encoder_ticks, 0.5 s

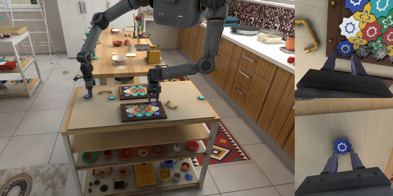R joints 46 51 -93 62 -44 -7 -43, 405 -461 35, 0 0 -100, -63 -78 0, 39. L joints 15 10 -71 83 -57 -69 -10, 206 -30 44, 0 0 -100, 70 -72 0, 45. Torso joints 607. Base. Camera 1217 621 785, -70 -49 -51, -58 81 2
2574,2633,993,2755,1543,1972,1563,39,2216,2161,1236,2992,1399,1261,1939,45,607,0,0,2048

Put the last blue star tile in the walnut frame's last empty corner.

2619,2668,957,2971,1502,1864,1486,34,2080,2285,1285,3191,1438,1177,2124,52,606,0,0,2048
